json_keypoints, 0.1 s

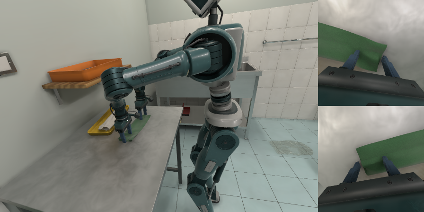R 466 -69 834, 1 5 -100, 3 100 5, 66. L 470 171 834, 0 -5 -100, -1 100 -5, 66. Base. Camera 55 773 1330, 29 -86 -42, -96 -27 -10
{"right": {"points": [465.3, -75.8, 954.1, 465.0, -112.2, 832.0, 467.5, -26.5, 836.6]}, "left": {"points": [470.1, 176.6, 953.9, 469.7, 213.5, 832.0, 470.8, 127.9, 836.2]}, "base": [0.0, 0.0, 0.000]}

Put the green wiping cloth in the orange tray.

{"right": {"points": [465.4, -75.8, 951.1, 465.2, -107.3, 828.9, 467.4, -29.6, 833.7]}, "left": {"points": [470.0, 175.6, 951.9, 469.7, 208.5, 830.2, 470.7, 130.9, 834.0]}, "base": [0.0, 0.1, 0.000]}
